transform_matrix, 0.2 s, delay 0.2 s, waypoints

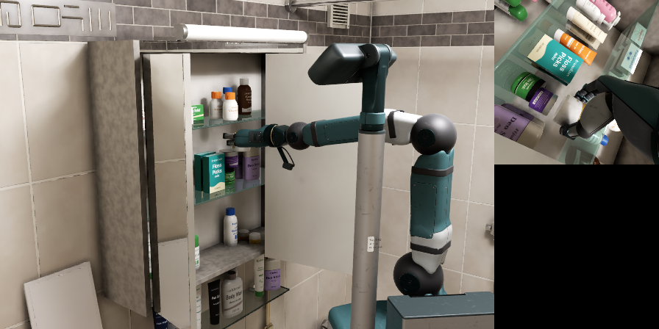R 481 391 369, 97 15 -17, -14 99 9, 53, tips 15 11 124, 21 78 126, 4 79 126. Camera -1052 516 623, 97 -9 -21, -9 -100 0
matrix: -0.186 -0.139 0.973 0.481 0.065 0.986 0.153 0.391 -0.980 0.092 -0.174 0.369; gripper: 0.053; thumb: 0.015 0.011 0.124; index: 0.021 0.078 0.126; middle: 0.004 0.079 0.126

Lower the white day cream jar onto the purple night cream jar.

matrix: -0.184 -0.151 0.971 0.519 0.057 0.985 0.164 0.419 -0.981 0.086 -0.172 0.370; gripper: 0.038; thumb: 0.015 0.022 0.123; index: 0.021 0.072 0.125; middle: 0.004 0.075 0.125
